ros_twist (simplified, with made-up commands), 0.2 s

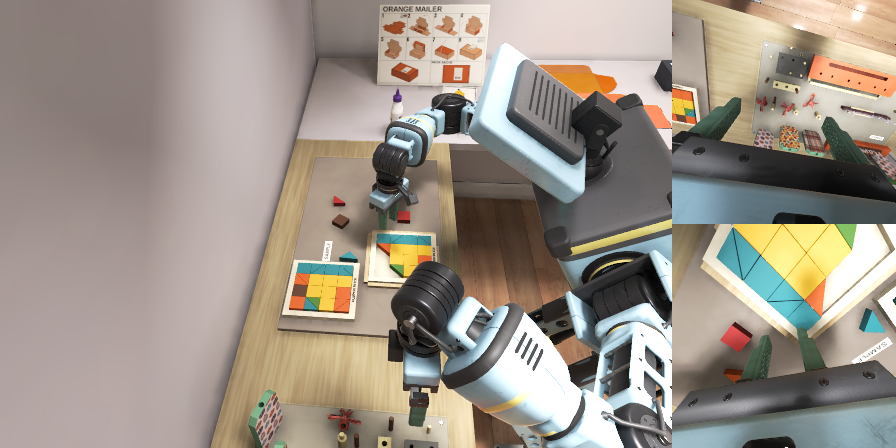R 506 -167 871, 0 1 -100, 56 83 1, 36. L 451 435 1123, 0 0 -100, 0 100 0, 110. Base. Camera 502 810 1831, 11 -70 -70, -99 -11 -4

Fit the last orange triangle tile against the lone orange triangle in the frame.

right_twist: {linear: {x: 0.003, y: -0.214, z: 0.006}, angular: {x: -0.04, y: -0.02, z: 0.56}}
right_gripper: {position: 0.036}
left_twist: {linear: {x: 0.000, y: 0.000, z: 0.000}, angular: {x: 0.00, y: 0.00, z: 0.00}}
left_gripper: {position: 0.110}
cmd_vel: {linear: {x: 0.000, y: 0.000}, angular: {z: 0.00}}
